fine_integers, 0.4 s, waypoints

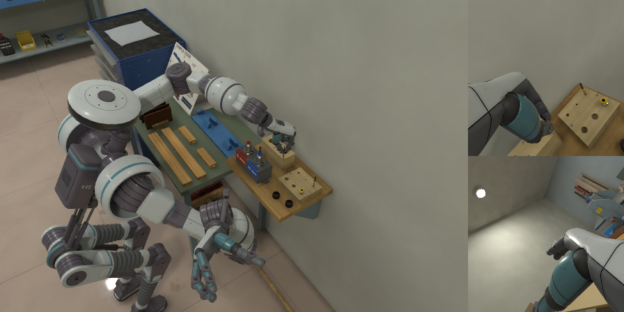R 109 -775 450, 2 -99 16, -97 2 23, 119, tips 21 -14 152, 30 130 154, 6 130 154. L 738 -334 159, 8 -5 -100, -89 45 -9, 0, tips 22 -47 153, 25 -69 155, 8 -55 79. Camera -142 -1095 1217, 45 57 -69, 78 -63 -1
10923,-77527,44976,11929,-9223,11141,11900,2133,-1368,15188,2992,12973,15355,575,13036,15447,73751,-33435,15868,-16188,26428,-1220,0,2155,-4740,15260,2532,-6862,15458,848,-5492,7910

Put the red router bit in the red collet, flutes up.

10925,-77528,45038,11928,-9236,11137,11900,2125,-1353,15192,2996,12954,15362,572,13023,15453,67834,-19795,20556,-17285,25756,-1102,0,2253,-5593,15004,2645,-6023,15181,848,-5500,7909
